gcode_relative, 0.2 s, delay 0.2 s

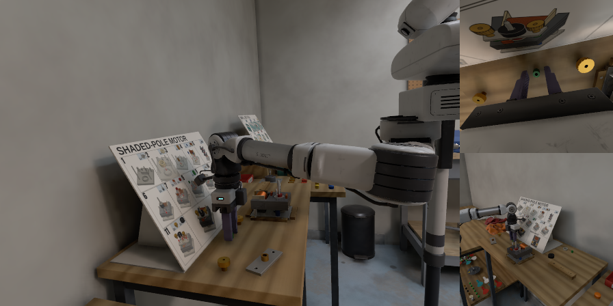R 686 210 16, 0 0 -100, 1 -100 0, 32. Base. Camera 470 806 304, 32 -94 -13, -95 -31 -7

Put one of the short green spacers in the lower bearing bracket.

G91 G1 X0.0 Y0.0 Z0.0 A0.0 B0.0 C0.0 S9.0
